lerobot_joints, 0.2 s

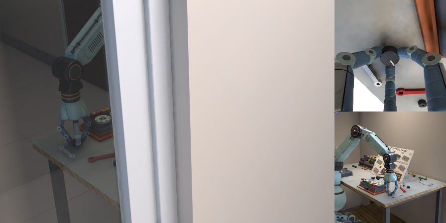R joints 75 33 87 14 58 -118, 141 -533 19, 0 1 -100, 81 58 1, 30, tips 0 -24 147, 19 11 146, -19 11 147. Torso joints 110. Base. Camera 1582 -1351 905, -69 58 -44, 66 75 -4
{"j1.pos": 74.9, "j2.pos": 33.1, "j3.pos": 87.3, "j4.pos": 14.5, "j5.pos": 57.5, "j6.pos": -117.9, "grip.pos": 21, "thumb_x.pos": 0.0, "thumb_y.pos": -24.1, "thumb_z.pos": 146.6, "index_x.pos": 19.4, "index_y.pos": 11.1, "index_z.pos": 146.2, "middle_x.pos": -19.0, "middle_y.pos": 11.0, "middle_z.pos": 146.6, "t1.pos": 109.9, "forward.pos": 0.0, "left.pos": 0.0, "turn_left.pos": 0.0}

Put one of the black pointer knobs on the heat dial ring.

{"j1.pos": 75.2, "j2.pos": 32.1, "j3.pos": 86.5, "j4.pos": 14.2, "j5.pos": 59.4, "j6.pos": -117.7, "grip.pos": 10, "thumb_x.pos": 0.0, "thumb_y.pos": -19.3, "thumb_z.pos": 145.2, "index_x.pos": 13.6, "index_y.pos": 7.1, "index_z.pos": 143.5, "middle_x.pos": -12.9, "middle_y.pos": 7.4, "middle_z.pos": 144.2, "t1.pos": 109.9, "forward.pos": 0.0, "left.pos": -0.1, "turn_left.pos": 0.0}
